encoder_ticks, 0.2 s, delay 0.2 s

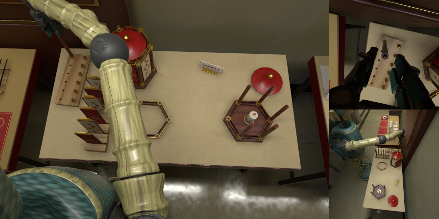R joints 95 -21 69 44 111 78 58, 795 396 256, -1 0 -100, 6 -100 0, 36. Torso joints 781. Base. Camera 157 -255 1252, 33 8 -94, 19 -98 -1
3129,1810,2831,2548,3305,2937,2711,36,781,0,0,2048

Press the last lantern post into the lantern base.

3080,1797,2806,2520,3280,2899,2703,36,781,0,0,2048
